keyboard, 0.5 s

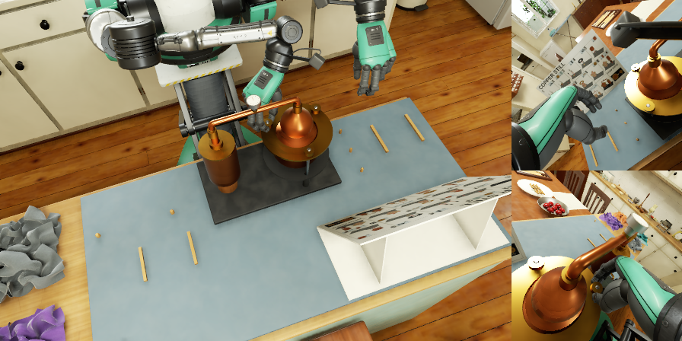R -15 740 581, 9 99 -12, -74 -1 -67, 16, tips 7 33 122, 21 62 125, 7 66 125, -10 43 56, -22 42 51. L 201 665 631, 0 100 1, -17 -1 99, 34, tips 15 -22 124, 23 -71 126, 6 -72 125, -10 -40 66, -22 -39 59. Base. Camera 929, -6 85 52, 100 7 0

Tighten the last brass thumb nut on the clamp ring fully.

R> z4 thumb -22 -50 32 index 2 26 11 middle 3 31 17
